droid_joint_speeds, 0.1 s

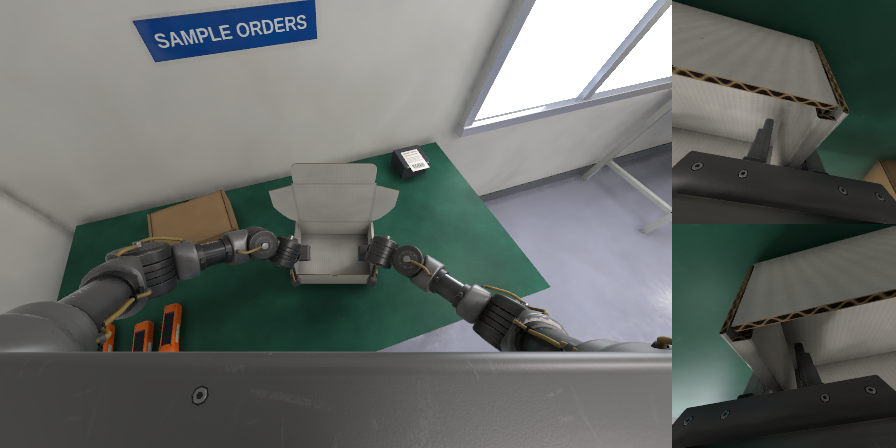R joints 22 16 -54 79 -14 -64 68, 515 -123 33, 42 0 -91, 0 100 -1, 30. L joints 41 21 -84 78 -33 -54 112, 515 135 32, 42 0 -91, 0 100 0, 30. Torso joints 939. Base. Head 0 57. Camera 120 0 841, 54 0 -84, 0 -100 0

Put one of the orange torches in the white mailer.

[-0.04, 0.03, 0.14, 0.23, -0.14, -0.19, 0.02, 0.73, 0.01, 0.08, 0.16, 0.24, -0.27, -0.15, 0.13, 0.73, 0.001, 0.000, 0.000, 0.00, 0.00, 0.00]
